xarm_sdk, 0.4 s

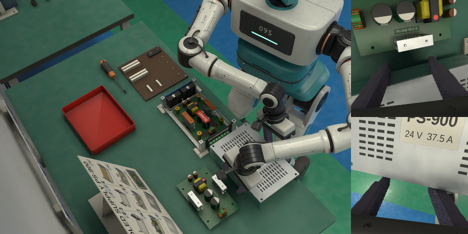R 338 213 47, 5 25 -97, -25 -93 -26, 72. L 521 153 48, -6 -25 -97, -25 -93 26, 72. Base. Camera 1035 475 1267, -40 -43 -81, -65 75 -8
right.set_servo_cartesian([337.7, 212.6, 46.9, -165.1, 0.7, -14.9])
right.set_gripper_position(480)
left.set_servo_cartesian([520.7, 153.4, 47.6, 165.0, -0.7, -14.9])
left.set_gripper_position(478)
base.move(0.0, 0.0, 0.0)

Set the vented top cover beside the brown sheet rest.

right.set_servo_cartesian([343.9, 211.2, 33.0, -164.9, 0.0, -15.0])
right.set_gripper_position(479)
left.set_servo_cartesian([515.7, 153.1, 31.5, 165.0, -0.1, -14.8])
base.move(0.0, 0.1, 0.0)
